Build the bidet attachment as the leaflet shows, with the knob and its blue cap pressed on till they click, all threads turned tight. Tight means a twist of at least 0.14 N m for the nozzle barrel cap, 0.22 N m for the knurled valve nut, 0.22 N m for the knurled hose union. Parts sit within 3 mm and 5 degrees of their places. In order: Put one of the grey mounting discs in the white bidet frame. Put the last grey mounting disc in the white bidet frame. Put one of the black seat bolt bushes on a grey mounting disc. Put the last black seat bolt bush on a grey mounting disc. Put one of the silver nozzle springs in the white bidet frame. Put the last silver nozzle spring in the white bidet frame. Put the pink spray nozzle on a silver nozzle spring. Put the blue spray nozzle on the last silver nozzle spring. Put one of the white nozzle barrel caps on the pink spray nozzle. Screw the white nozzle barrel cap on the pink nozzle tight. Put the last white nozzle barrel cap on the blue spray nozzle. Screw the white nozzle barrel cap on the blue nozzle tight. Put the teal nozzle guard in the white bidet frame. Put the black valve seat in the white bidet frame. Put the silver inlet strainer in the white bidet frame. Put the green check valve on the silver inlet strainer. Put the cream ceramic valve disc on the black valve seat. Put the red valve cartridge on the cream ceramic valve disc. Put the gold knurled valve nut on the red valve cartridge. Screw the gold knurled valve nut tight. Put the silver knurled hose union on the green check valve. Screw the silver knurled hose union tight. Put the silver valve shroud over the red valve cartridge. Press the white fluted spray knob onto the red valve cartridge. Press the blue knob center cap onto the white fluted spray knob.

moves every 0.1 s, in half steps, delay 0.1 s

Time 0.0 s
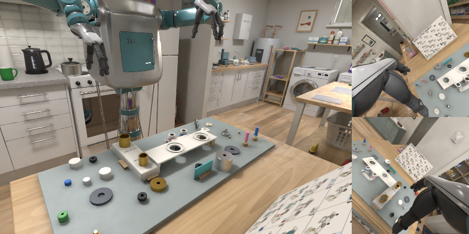C523 R436529412500600500571500430096t515488623i521606624m504606625e347464428 L530499458500600500429500570096t515512623i521394624m504394625e548471537

hold
B502496500
B507487500
B513474500
B519463500
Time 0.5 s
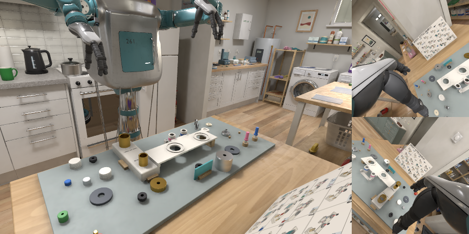C523 R436528410500600500571500430096t515488623i521606624m504606625e346464425 L529499457500600500429500570096t515512623i521394624m504394625e548471534

B523454500
B525450501
B526449501
B525452500
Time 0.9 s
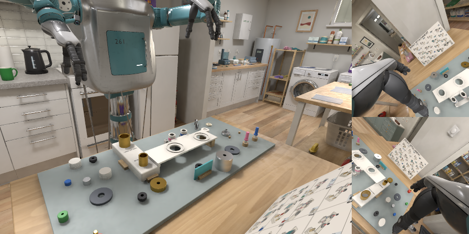C523 R429529389500600500571500430096t515488623i521606624m504606625e340464405 L522499435500600500429500570096t515512623i521394624m504394625e541471514

B521458500
B516467500
B511479500
B505492500
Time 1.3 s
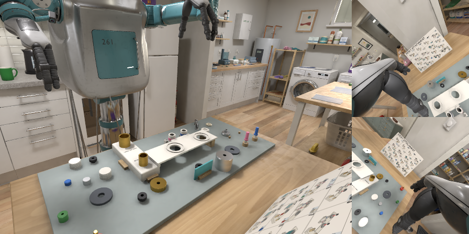C523 R422529366500600501571500430096t515488623i521606624m504606625e333464384 L515499413500600500429500570096t515512623i521394624m504394625e534471493

hold
hold
hold
hold
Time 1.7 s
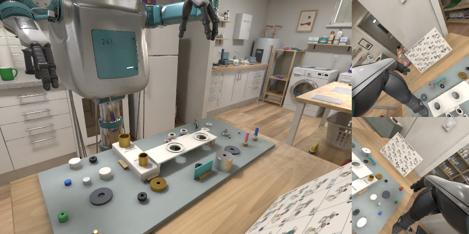C523 R422529366500600500571500430096t515488623i521606624m504606625e333464382 L516499413500600500429500570096t515512623i521394624m504394625e534471491

hold
hold
hold
hold
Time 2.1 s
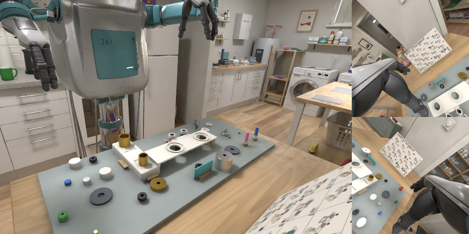C523 R422529366500600500571500430096t515488623i521606624m504606625e333464382 L515499413500600500429500570096t515512623i521394624m504394625e534471491

hold
hold
R500504500 L500504500
R500514500e496530498 L500514500e500534491
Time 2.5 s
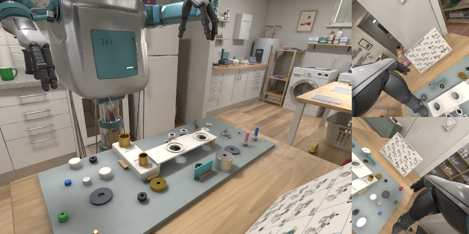C523 R422529366500600500571500430096t515488623i521606624m504606625e333464382 L515499412500600500429500570096t515512623i521394624m504394625e534471491

R501530498e495564497 L500530500e501566485
R502544496502500501500e498574495 L501544498e502580483
R505556496e504564493 L502552496e499582484
R504556497501500503500e506552492 L501552498e500576487
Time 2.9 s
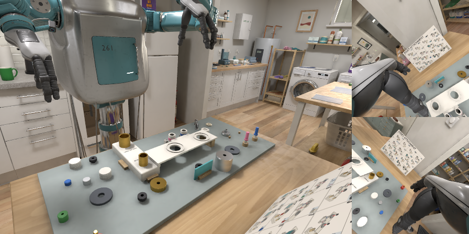C523 R422537365500600501571501430096t515488623i521606624m504606625e332475381 L515507412500600500429500570096t515512623i521394624m504394625e534483488

R503556499e506550492 L500550500e500572487
R502550496502500501500e505546494 L499544502e500564487
R502548496502500501500e505542494 L500540500e499558488
R501540498502500501500e505534494 L500534500e499550488
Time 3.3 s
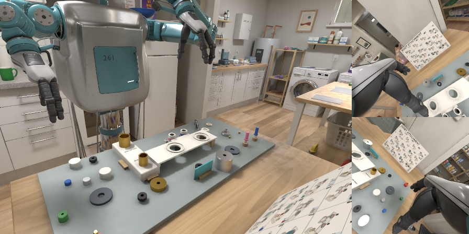C523 R423549365498600502571503430096t515488623i521606624m504606625e333486379 L515517412500600500429500570096t515512623i521394624m504394625e534499486

R503536499502500501500e505530496 L500528500e499546488
R503536499501500503500e507534495 L500530500e498550486
R501536498e506532497 L500530500e498554483
R501522498502500501500e503518499 L498516499e496542482
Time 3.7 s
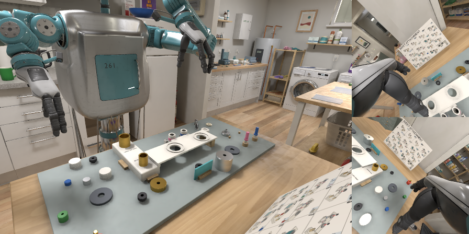C523 R423557365497600503571504430096t515488623i521606624m504606625e334494378 L515524412500600500429500570096t515512623i521394624m504394625e534510483

L499504502e497520489
hold
R500500500
hold
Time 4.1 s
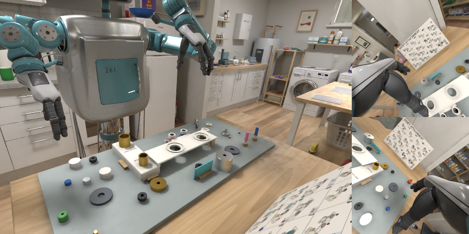C523 R423558365497600504571505430096t515488623i521606624m504606625e335496378 L515525413500600500429500570096t515512623i521394624m504394625e533515481

hold
E508495
E531482
E556467
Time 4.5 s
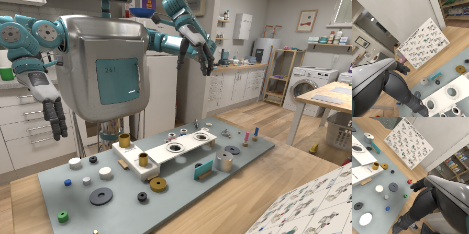C523 R423559364497600504571505430096t515488623i521606624m504606625e335496378 L515525413500600500429500570096t515512623i521394624m504394625e533515481

E569459
E560465
hold
hold
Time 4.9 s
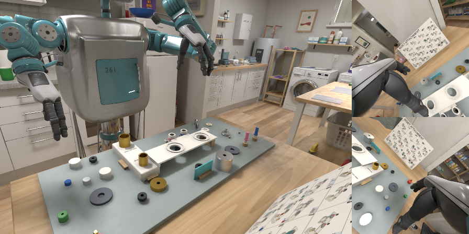C523 R423559364497600504571505430096t515488623i521606624m504606625e335496378 L515525413500600500429500570096t515512623i521394624m504394625e533515481

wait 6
Li501500500
Li502500500m501500500
Lm502500500
Li502500500
hold
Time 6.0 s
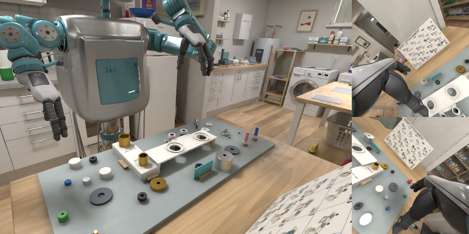C523 R423559364497600504571505430096t515488623i521606624m504606625e335496378 L515525413500600500429500570096t515512623i523394624m506394625e533515481

hold
hold
hold
hold
Ri501500500
Ri502500500m501500500
Rm502500500
Rm502500500
Ri501500500
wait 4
R501502499
R504504493500500497500e501512499
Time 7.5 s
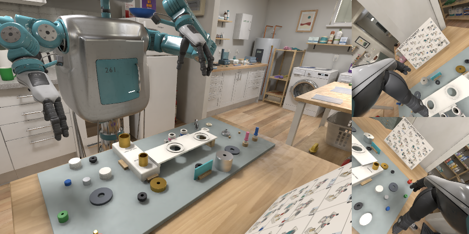C523 R423559364497600504571505430096t515488623i524605624m506606625e335496378 L515525413500600500429500570096t515512623i524395624m506394625e533515481

R507506487501502496500e500520497
R512508483503502494500e499528496
R516510482504500493500e500536494
R522514479506498492500e504538490
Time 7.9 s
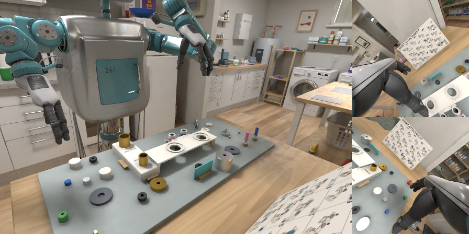C523 R425560362500600505571504430096t515488623i524605624m506606625e335500378 L515526413500600500429500570096t515512623i524395624m506394625e534515481

R530516479503498492500
R537520481502496493500
R543520484503492494500e531542478 L500500500
R548518487501488496500e533530476
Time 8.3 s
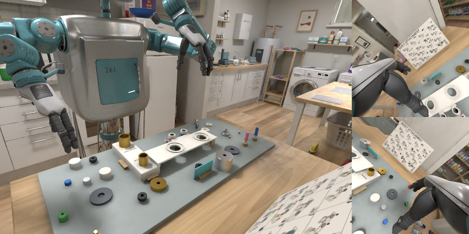C523 R432564358505599508573502432096t515488623i524605624m506606625e338510375 L515526413500600500429500570096t515512623i524395624m506394625e533515481

R554514487497486497500e546524472
R555514488496484499500e544520474
R551510489494484500500e548510475
R547508491491486503500e547502477
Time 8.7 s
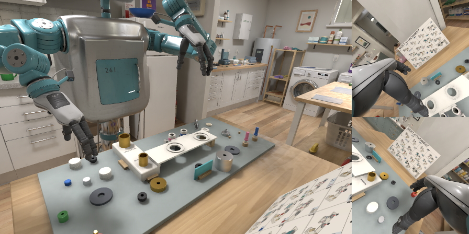C523 R444567355506600508580500440096t515488623i524605624m506606625e347516369 L515525413500600500429500570096t515512623i524395624m506394625e533515481

R541504491490486504500e541498479
R536502491491488503500e537494484
R527500491491490503500e527492488
R518498493493494501500e520492492
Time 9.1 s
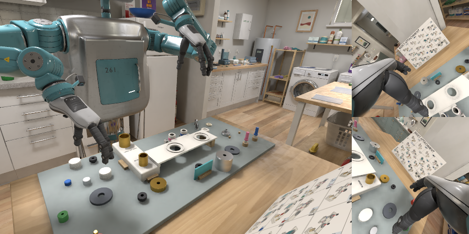C523 R452568352503600502586499448096t515488623i524605624m506606625e356515365 L515525413500600500429500570096t515512623i524395624m506394625e533515481

R510498496496496501500
hold
hold
L516512502500502500500t500498501i500505501m500502500e510498516
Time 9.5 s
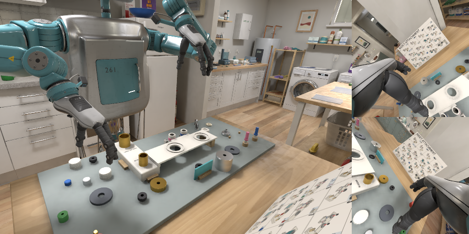C523 R454568351502600499587498451096t515488623i524605624m506606625e359514363 L515525413500600500429500570096t515512623i524395624m506394625e533515481

L531528503500504500500t500493501i500511501m500508500e521494536
R501500501 L547542508500504500500t500488501i500514501m500512500e527494554
L555550508500506500500t500487501i500506500m500512500e526506558
L564560508499508501500t500490501i500504500m500505500e520524558
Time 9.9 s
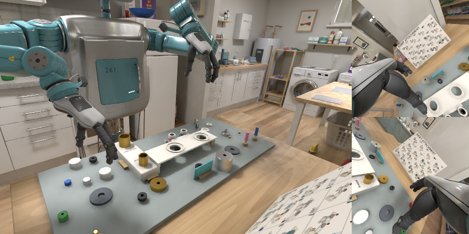C523 R454568351502600499587498451096t515488623i524605624m506606625e359514363 L523532413500600500431500572085t515505624i524407626m506403625e537514488

L569570508499508501500i500502500m500505500
L572572508499508499500t500501500i500505500m500504500
L569576508499510499500t500504499i500501500m500502500e502546545
L565578509500510500500t500501499
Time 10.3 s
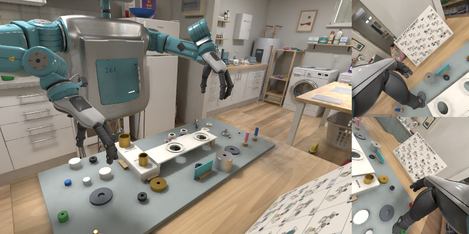C523 R454568351502600499587498451096t515488623i524605624m506606625e359514363 L538547415500600500436500576073t515498626i524411626m506410625e541521500

L562580509500508500500t500489500i500504500m500505500
L561582508499508499500t500502499i500499500m501500500
L556584507499508499500t500501500i500499500m501500500
L551586506499508499500t500503499m500498500
